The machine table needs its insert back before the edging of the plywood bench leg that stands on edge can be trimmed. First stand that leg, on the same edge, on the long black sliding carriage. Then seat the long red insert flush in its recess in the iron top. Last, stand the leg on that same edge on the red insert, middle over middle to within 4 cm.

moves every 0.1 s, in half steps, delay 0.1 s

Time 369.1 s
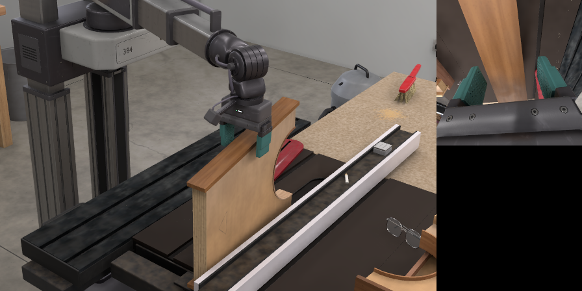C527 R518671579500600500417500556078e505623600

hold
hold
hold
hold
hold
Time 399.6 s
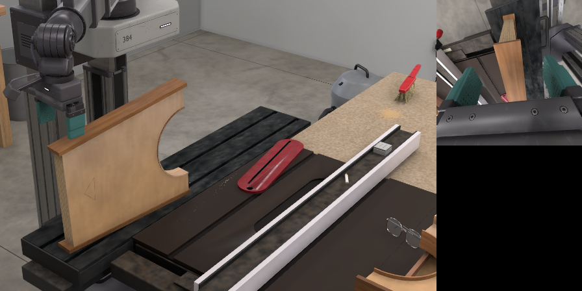C527 R421663581499600499427500568094e422614606

R552500501500498500500
R575500504
R597500508500496500500
R616500515500496500500
R636500523501494498500
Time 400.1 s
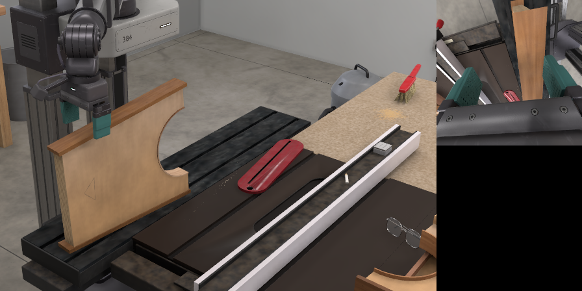C527 R439663582499600499425500566094e437614608

R653500533500494497500
R666500546500494497500
R677500561500494497500
R683498576501494498500
R688500592501492498500
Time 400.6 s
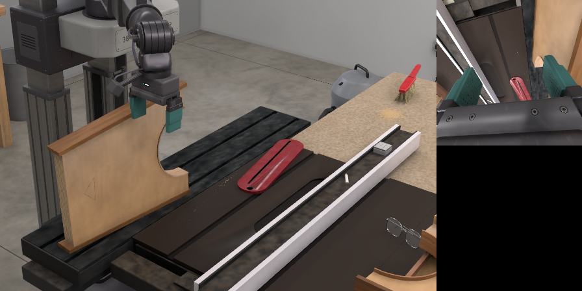C527 R482663596499600499422500562094e469614618

R691500609501492498500
R686500628501492498500
R678500642501492498500
R664500654501492498500
R651500665501492498500
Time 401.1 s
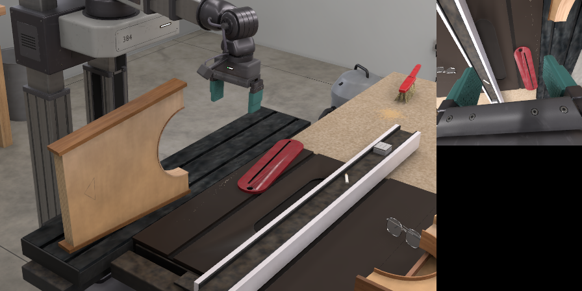C527 R521663624499600499418500558094e504614643

R636500675502492497500
R619498678502492497500
R600498679502492497500
R587500676501492498500
R569500670501492498500
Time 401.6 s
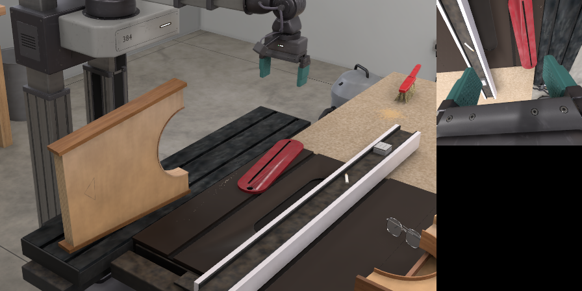C527 R548662666499600499415500552094e526614678

R553500658501494498500
R539500645501494498500
R528500629503494500500
R520500613
R514500594503496500500
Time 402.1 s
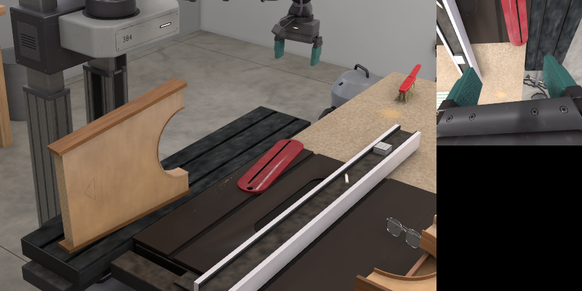C527 R557662699499600499412500548094e533614705

R509500574
R506500552
R503500530
R500500513
hold
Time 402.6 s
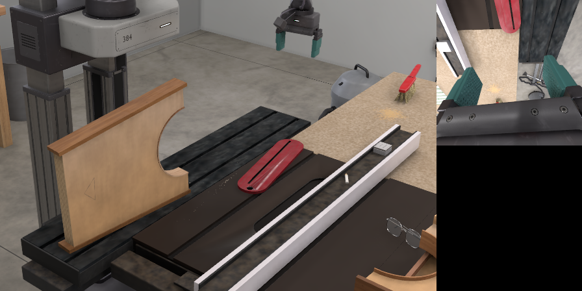C527 R559662711500600500412500547094e534614714

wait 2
R501502498
R500508500e498508499
R500518500e498518499
R500528500e497528500
R500538500e500538500
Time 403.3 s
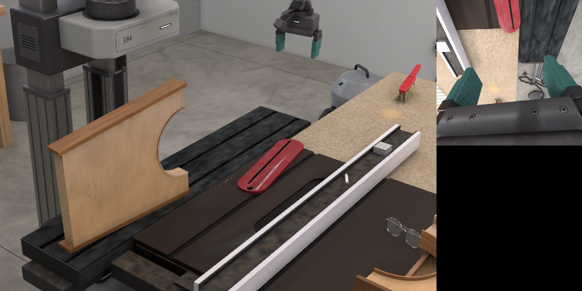C527 R559665711500600500412500547094e534617714

R500546500e498544499
R500554500e498550499
R500560500e500550500
R500562500e500550500
R500564500e500550500
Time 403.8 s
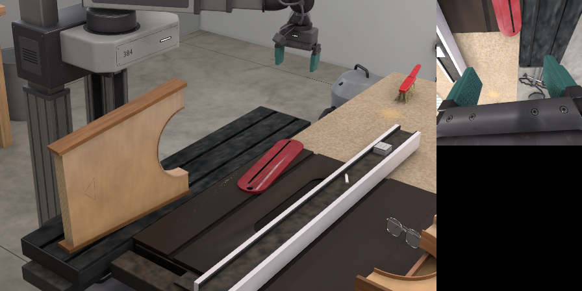C527 R559677711500600500412500547094e534628714

R500564500e500550500
R500564500e500550500
R500562500e500550500
R500562500e500550500
R500562500e500550500
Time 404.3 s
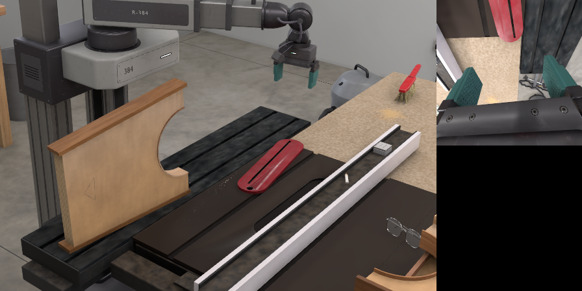C527 R559690711500600500412500547094e534641714

R500562500e500550500
R500562500e500550500
R500562500e500550500
R500562500e500550500
R500566500e500550500
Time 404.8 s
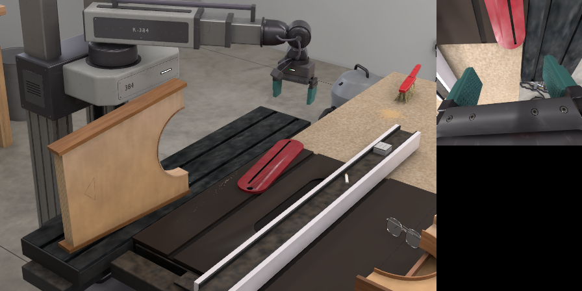C527 R559701711500600500412500547094e534653714

R500564500e500550500
R500562500e500550500
R500564500e500550500
R500564500e500550500
R500564500e500550500
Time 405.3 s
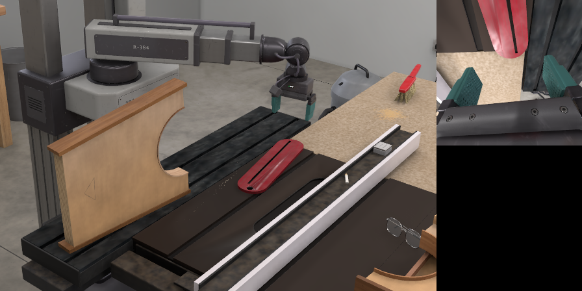C527 R559713711500600500412500547094e534666714

R500564500e500550500
R500564500e500550500
R500562500e500550500
R500560500e500550500
R500554500e500550500
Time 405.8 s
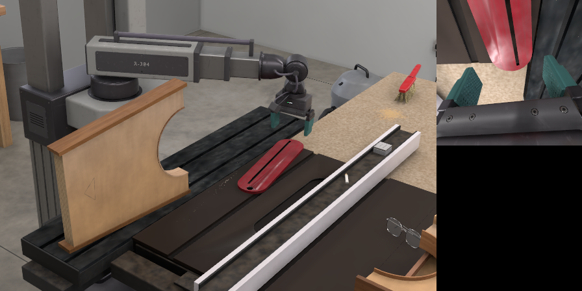C527 R559727711500600500412500547094e534678714

R500546500e500546500
R500534500e500534500
R500518500e500518500
hold
hold
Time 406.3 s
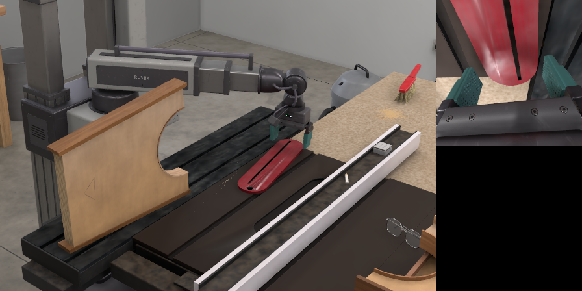C527 R559734711500600500412500547094e534685714

R500500500
R500506500
R500516500e500516500
R500524500e500524500
R500522500e500522500
hold
